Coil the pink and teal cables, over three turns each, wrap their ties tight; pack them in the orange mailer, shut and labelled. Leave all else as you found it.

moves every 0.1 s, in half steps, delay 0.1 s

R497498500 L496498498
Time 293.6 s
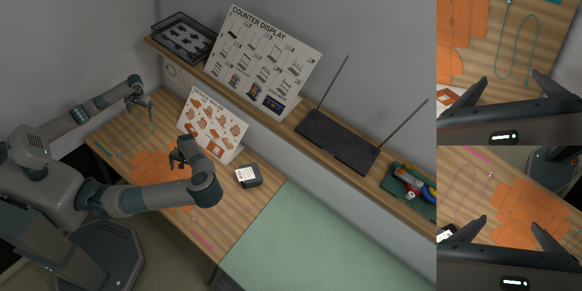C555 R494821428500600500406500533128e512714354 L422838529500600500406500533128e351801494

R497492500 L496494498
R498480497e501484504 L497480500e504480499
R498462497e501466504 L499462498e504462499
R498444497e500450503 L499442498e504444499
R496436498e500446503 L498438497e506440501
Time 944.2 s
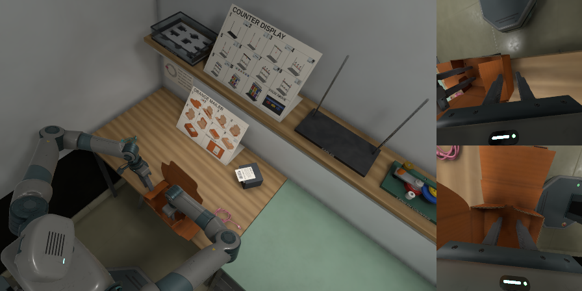C555 R484867390501600503432503427040e538777326 L447854421529593478431536562037e344778438

R500510497
hold
R500510497
hold
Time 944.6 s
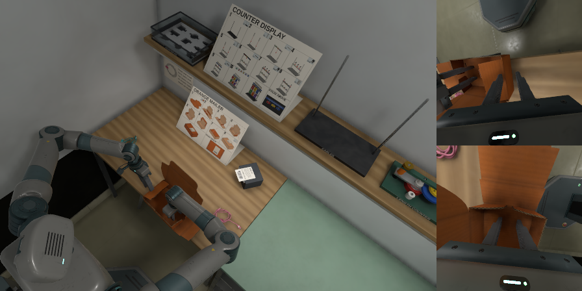C555 R485868390501600503432503427040e537778326 L447854421529593478430536562037e344778438

hold
R500512497
R500514497
hold
R500516497
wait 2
L502504496497500500492
L507502492494502495500
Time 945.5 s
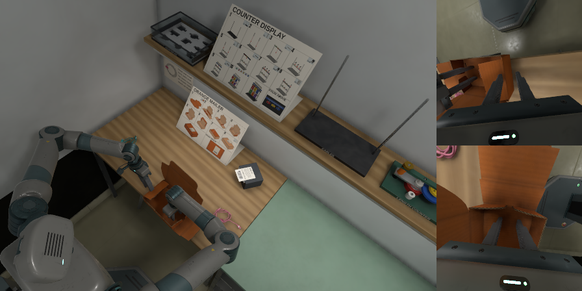C555 R485868390500600502432502427040e537778326 L447854421529593478430536562037e344778438

R500518497 L510502490490502490494
L514500489487502487500
L516500488487500487500
L515502491489500489500
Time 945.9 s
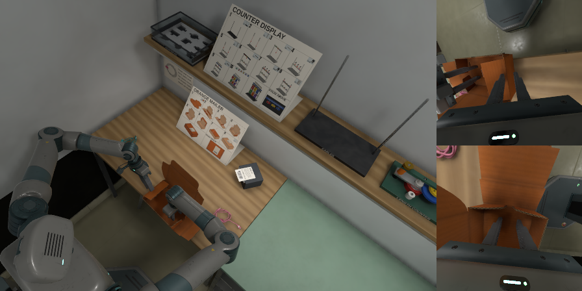C555 R485868390500600502432502427040e537778326 L449854420533590473433543561025e343779438

R500518497504500499500 L514504492
L511510494
L506516495
L505518496
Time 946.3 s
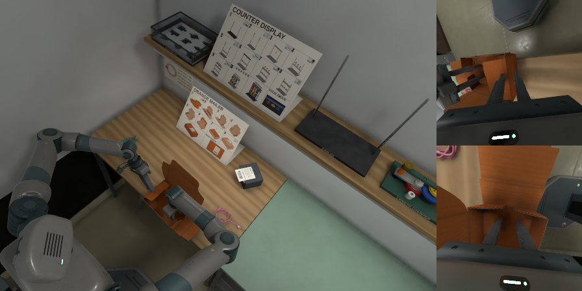C555 R485868390501600502432502427040e537778326 L450855419537587468435549558025e342781437

L504522499
L503524498502500503497
L505524496506500508500
L505528496514500515500
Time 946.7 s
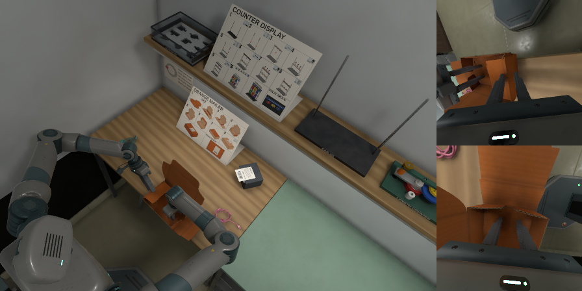C555 R485868390501600503432502427040e537778326 L451855418538586467436550558024e342782437

L505532496520500522500
R499520498 L506536498524498527500
L506536498520498522500
L503502500496500495497
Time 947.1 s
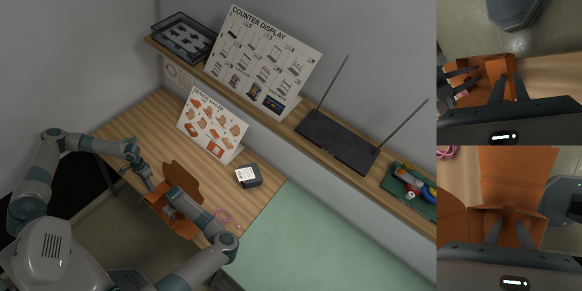C555 R485868390501600503432503427040e537778326 L451855418530592474432539562023e347780438

hold
R499520498
hold
hold
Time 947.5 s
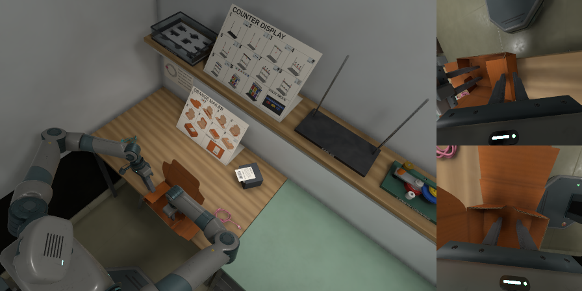C555 R485868390500600502432502427041e537778326 L451855418532591471433543561020e346781438

hold
hold
hold
hold
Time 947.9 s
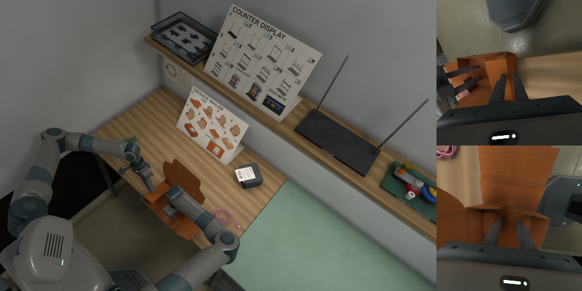C555 R485868390500600502432502427040e537778326 L451855418532591472433542561020e346780438

hold
hold
hold
L503500500498500497504
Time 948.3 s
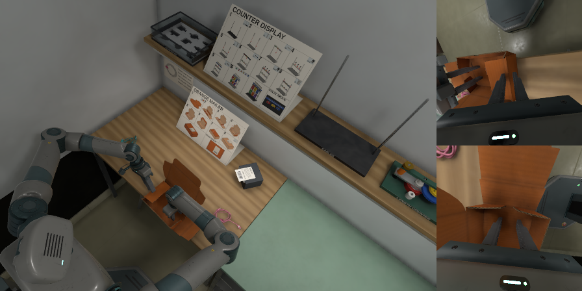C555 R485868390500600502432502427040e537778326 L451855418532591472433542561020e346780438

L502494503492500493507
L493496511
R499516498 L484502518496500495500
R498494497502500499500 L481504518
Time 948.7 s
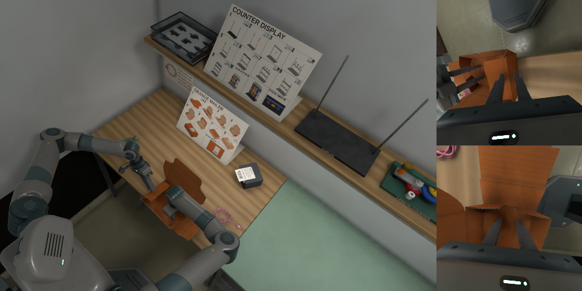C555 R485868390500600502432502427040e537778326 L451854419534589469434546560027e344781438

R498466497499498498510 L485504514
R501430494
R508402491500498500540
R522410480500500500540
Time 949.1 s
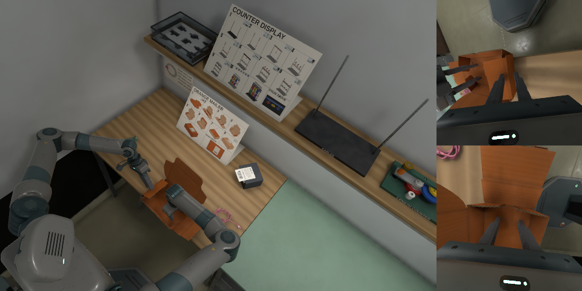C555 R484864390501600501432501427050e538775326 L448854422535588468435547560028e341780437

R535436470500500500540
R545474463500500500538
R546500462e532490457
R532510470
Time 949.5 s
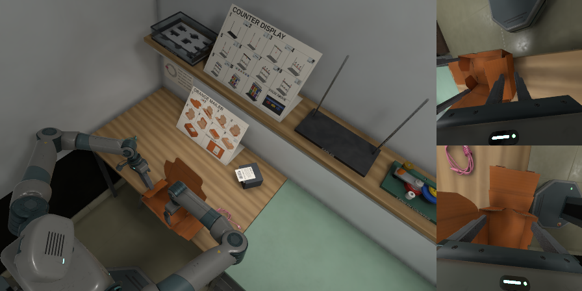C555 R489851386501600502432502427128e544768322 L448854422535588468435547560027e341780437

hold
hold
R500500497
hold
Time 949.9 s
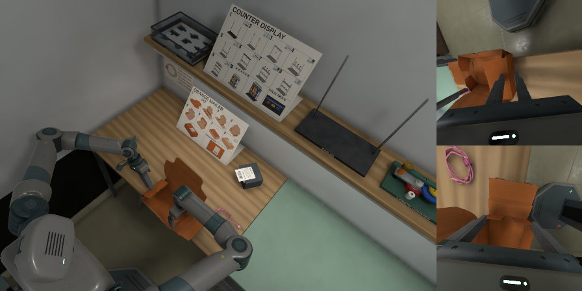C555 R493853382501600502432502426128e546767318 L448854422535588469435547560028e341780437

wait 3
R500500500
hold
hold
R500498500
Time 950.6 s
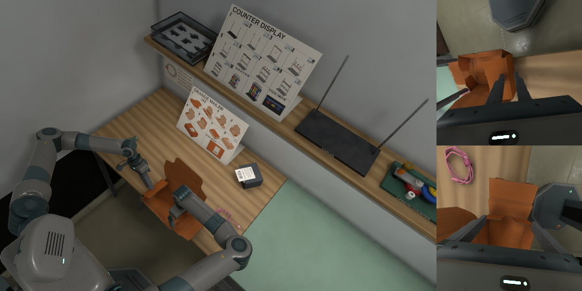C555 R493853383501600502432502427128e546768318 L448854422535588468435547560028e341780437

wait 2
R502508499
R502518499
R502522499
R502520499500502500478
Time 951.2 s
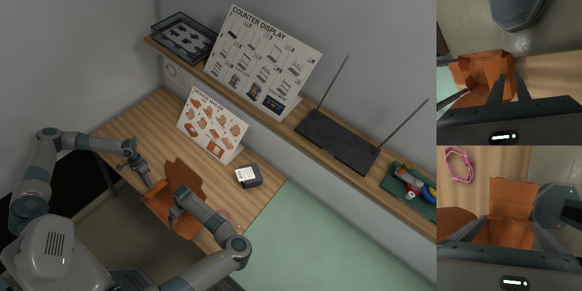C555 R494854383501600501432502426128e546768318 L448854422535588468435547560028e341780437

R502522499
R502524499502502499466
R502524499
R500522500502500499480
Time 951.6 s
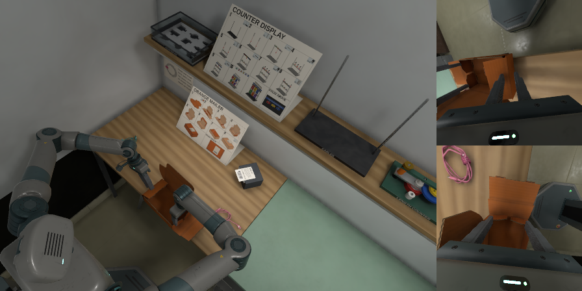C555 R494855383500600500432500427086e546769318 L448854422535588469435547560028e341780437

R500524500
R502524503503500498485
R502526506
R504528505505502496490
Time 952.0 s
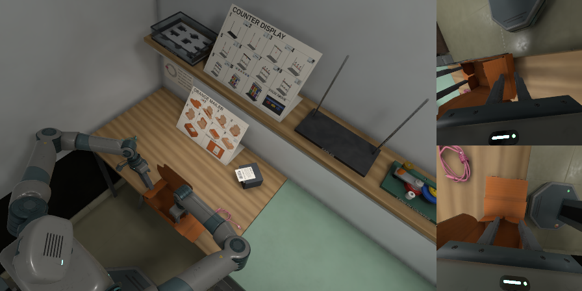C555 R493855383499600499432498426052e545770318 L448854421535588469435547560027e341780437

R503530508
R504532505
hold
hold
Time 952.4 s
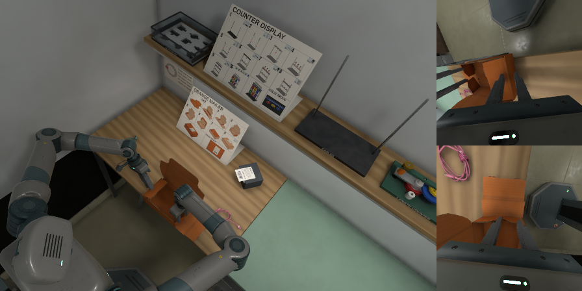C555 R493855383498600499433498426044e545770319 L448854421535588469435547560027e341780437

hold
R504526505
R504520505
R504518505
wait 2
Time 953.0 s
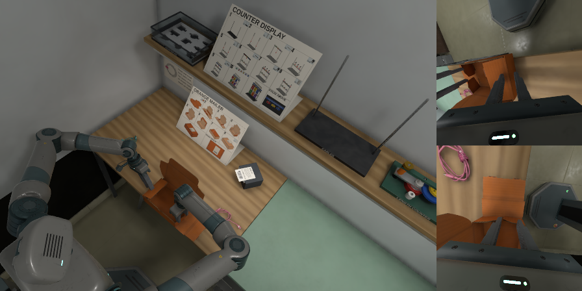C555 R493855383498600498433497426043e545770319 L448854421535588469435547560028e341780437

R504500505
R505484506506500495540
R511474514508492494540
R516472521509482493540
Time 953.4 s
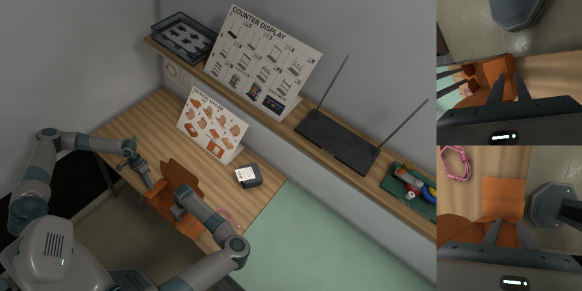C555 R493855384499600499432499426045e545769319 L448854422535588469435547560028e341780437

R517482522508484494540
R516496518505490496540
R511502511502498499514
hold
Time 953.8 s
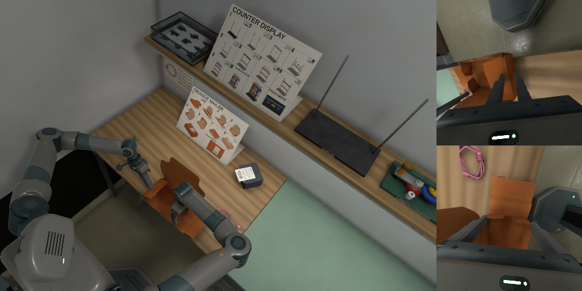C555 R496852388502600503439504421125e545767319 L448854422535588469435547560027e341780437

R502500499500500500500
hold
hold
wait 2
R499510498500502500488
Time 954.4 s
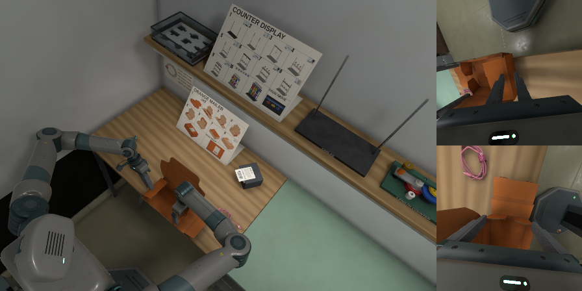C555 R496852388502600503439504421128e545767320 L448854422535588469435547560027e341780437

R497518500
R497524500500502500500
R500520500
R500522497
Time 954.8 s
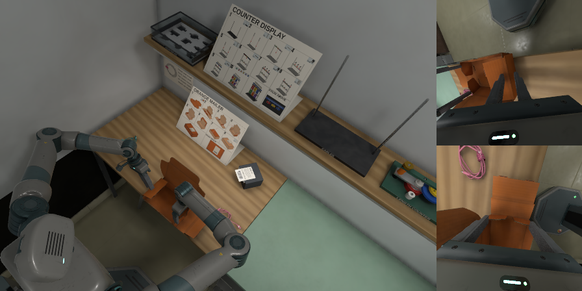C555 R496854389502600503438504421116e545768320 L448854422535588469435547560027e341780437

R500524497502502499492
R499526496
R500524497503502498493
R499526496
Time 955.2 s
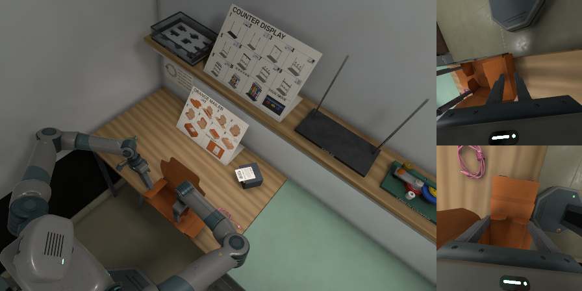C555 R496854389501600502438502421107e544769320 L448854422535588469435547560027e341780437

R500524497503502498493
R499526496
hold
hold
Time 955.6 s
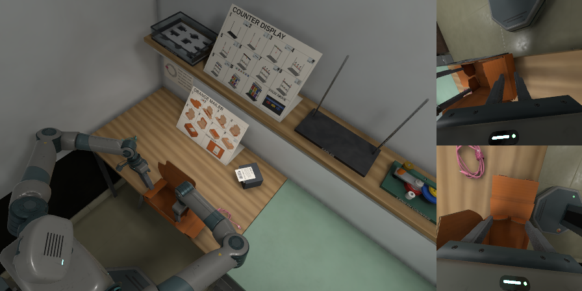C555 R496855389501600502438502421092e544769320 L448854422536588469435547560027e341780437

hold
hold
R502522499
R502520499
R502518499
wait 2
L500504497
R502516499 L505504496500496500500
L509506493499492498500
L512506493498488497500
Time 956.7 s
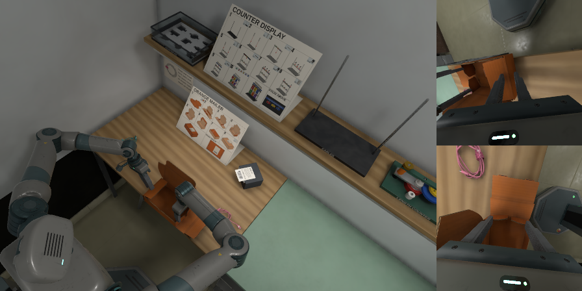C555 R496855389502600502438502421092e544769320 L449854421536588469435547559028e341780437

L514506495496488498497
L512508496496490498500
L510512497
L508516497
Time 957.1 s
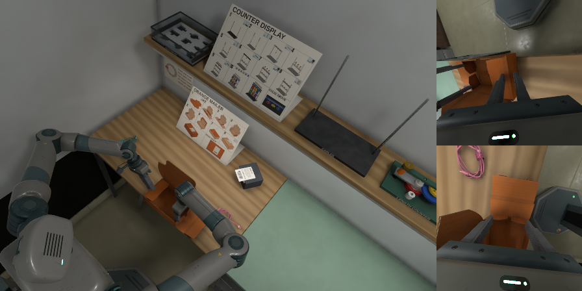C555 R496855389502600502438502421092e544769320 L450855420539587470432549554024e341781437

L506518498
L504520499
L502520499
L500520497504500505497
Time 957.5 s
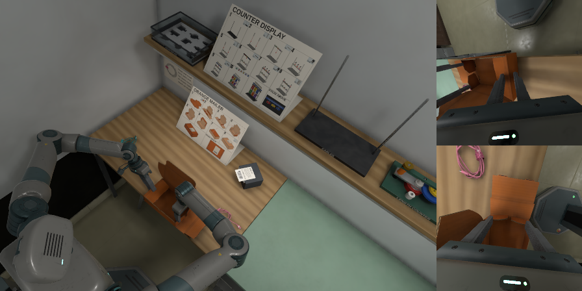C555 R496855389502600502438502421092e544769320 L451857420540586469432550553025e341782436

L502520496509500511500
L502522496514500517500
L502522496520500525500
R502518499 L500522497521498527497
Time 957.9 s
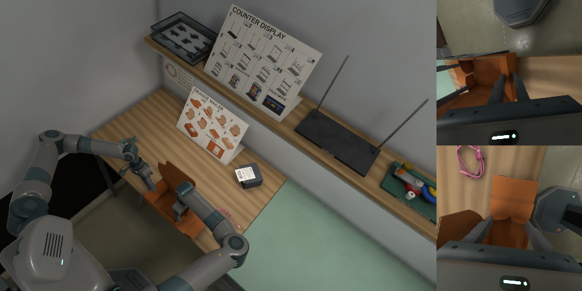C555 R496855389501600502438502421092e544769320 L452858420537589472430546555023e344783437

hold
hold
L500510497502500503500
hold
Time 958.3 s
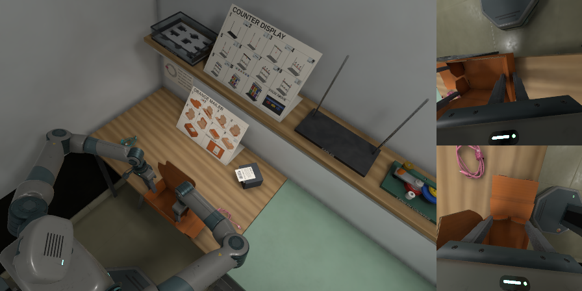C555 R496855389501600502438502421092e544769320 L452860420526595481425533558021e350782438

L500508497
L502512496511500507515
L507520492538498526500e579500510
L511526491565494535517
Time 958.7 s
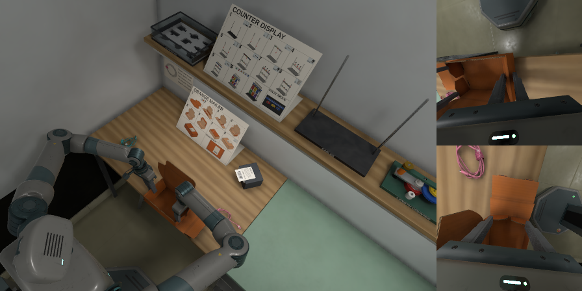C555 R496855389501600502438502421092e544769320 L452860420525595482425531558023e351782438

L514524495576492517500
L510522497570494489500
L503516500557498469500
R502516499 L497510500550500463492
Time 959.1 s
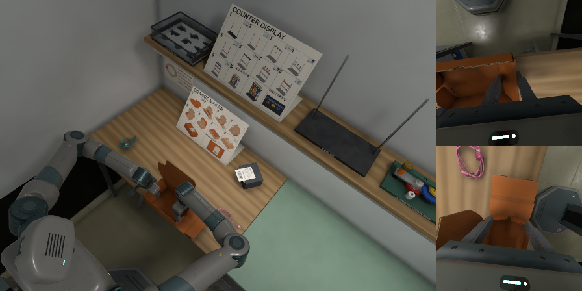C555 R496855389501600502438502421092e544769321 L454865419515597521421499561040e366785438

L492502503544500466500e466546479
L493498501538500470492
L488496504524500482500
L489496506514500492492
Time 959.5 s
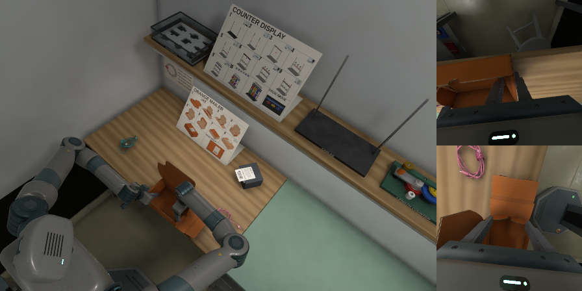C555 R496855389501600502438502421092e544769320 L453865420534582545421500561028e360793435

L488496507504500499500
L491498507502500503492
hold
L495500504502500503492
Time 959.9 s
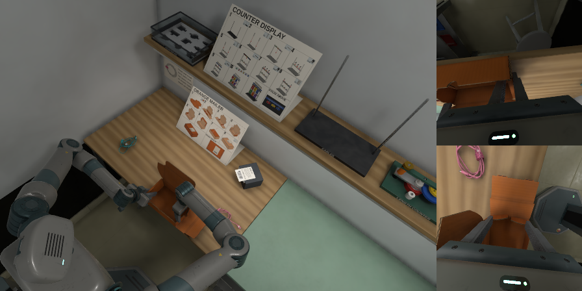C555 R496855388501600502438502421092e544769320 L452865420538578549421501561018e357795434

hold
L499500498501500502495
hold
L500500497500500500497
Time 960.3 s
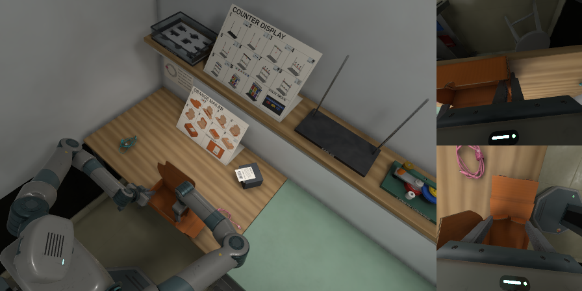C555 R496855389501600502438502421092e544769320 L451865421538578549421500561009e357794434

hold
L500500497500500500497
R500510497
R500486497
R492460499504508499497
R465448507509534511500
R437450516511564524497e504506492
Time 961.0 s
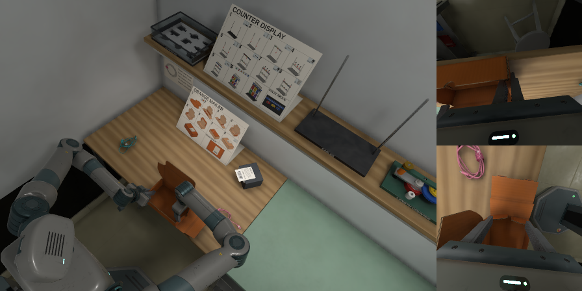C555 R496853389502600502437503422089e545768320 L451865421537578549421500561008e357795434

R419470523511582537500e500532487
R418482531507588545497e498548484
R425492541507588551500e499560476
R433494550503588553497
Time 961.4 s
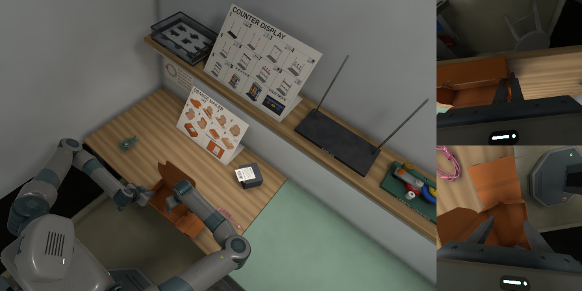C555 R484846392486599511411493454083e545771318 L451865421538578549421500561008e357795434

R437494559505586555500
R433494570505586555497
R425500586505584555500
R413508603505580555497
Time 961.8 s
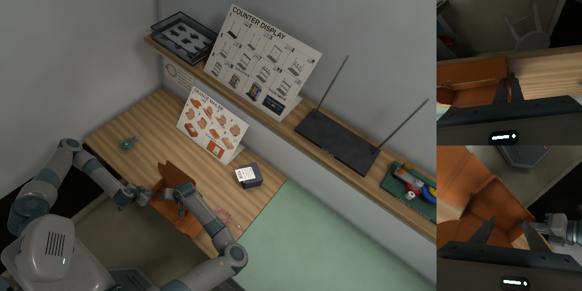C555 R473846403465590526407463503077e543783314 L451865421537578549421500561008e357795434

R407518615503574553500
R413526613503564546497e419586536
R442530578502542529500
R472530539503522513497
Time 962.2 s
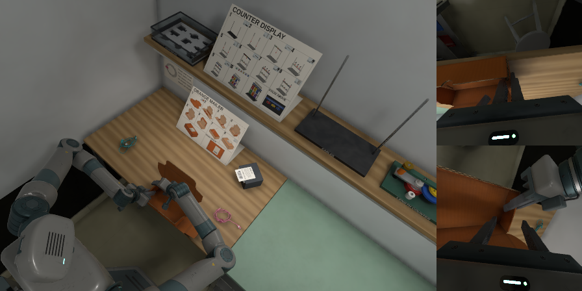C555 R458848422455577545433437540071e532799318 L451865421538578549421500561008e357795434

R492520509
R499510498501502502497
R500502497
R500500497500500500497
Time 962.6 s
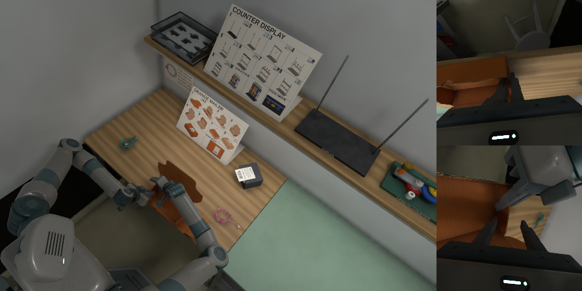C555 R454852427455574550441433545065e528803319 L451865421538578549421500561008e357795434

hold
R500498497502500499497
hold
R500498497500500500497
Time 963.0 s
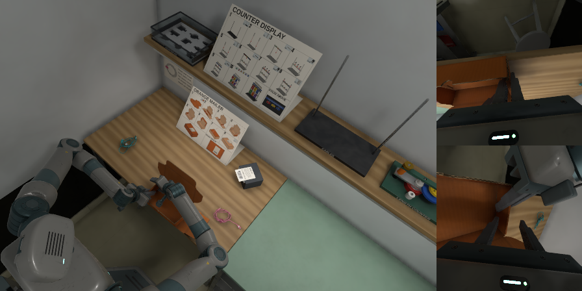C555 R454852427455574550441433545059e528803319 L451865421538578549421500561008e357795434

hold
R500498497500500500497
R500500497
R500506497500500500497
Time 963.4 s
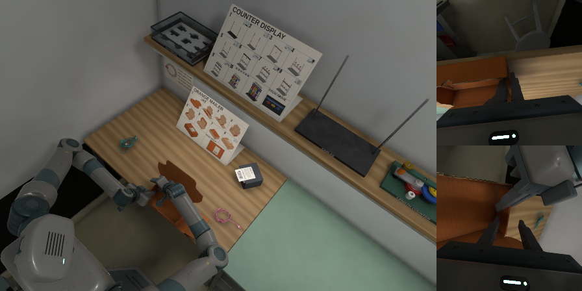C555 R455852427455574550441433545053e528803319 L451865421538578549421500561008e357795434

R500510497
R499512498500500500497
R499512498
R499512498502500499497
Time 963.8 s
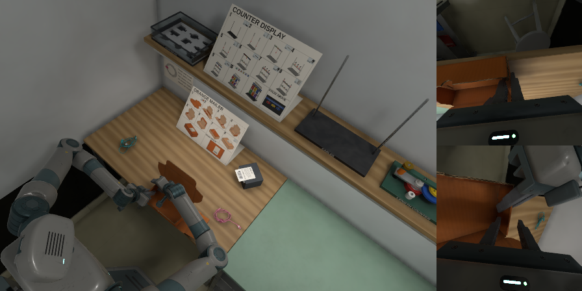C555 R455854427455574550441433545047e527804319 L451865421538578549421500561008e357795434

R500512497
R500512497500500500497
R500514497
R500514497501500502497
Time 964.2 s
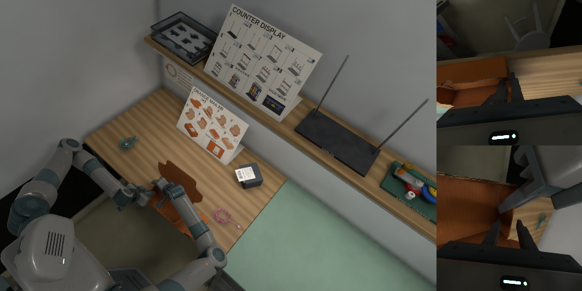C555 R455856427455574550441433545041e527805319 L451865421538578549421500561008e357795434

R500514497
R500512497500500500497
R500508497
R499504498500500500497
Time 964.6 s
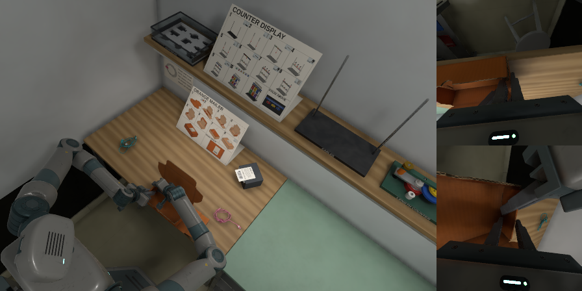C555 R455859427455574551441433545035e526807318 L451865421538578549421500561008e357795434

hold
R500500497500500500497
hold
R503502498500500500497
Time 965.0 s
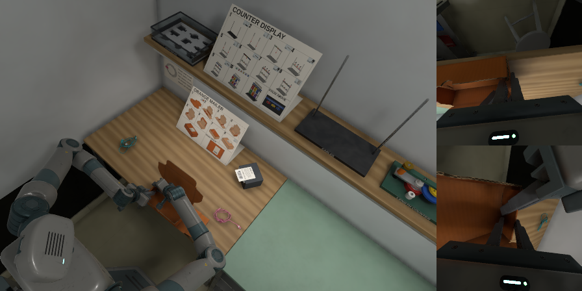C555 R454859427455573551441433545030e526807318 L451865421538578549421500561008e357795434

hold
R505500494499500498506
R513482487
R520460480500500500496
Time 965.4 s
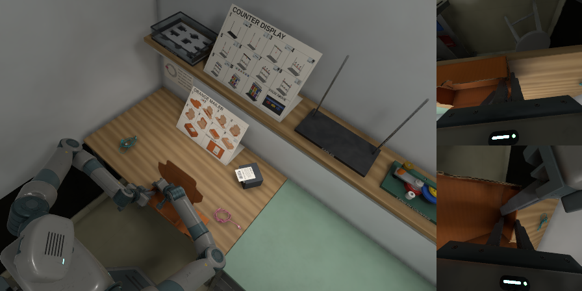C555 R455860427455573550441433545034e526807318 L451865421538578549421500561008e357795434

R526446475498498501500
R526448475498498501492
R508456491498498501500
R489466506498500501492e500478520
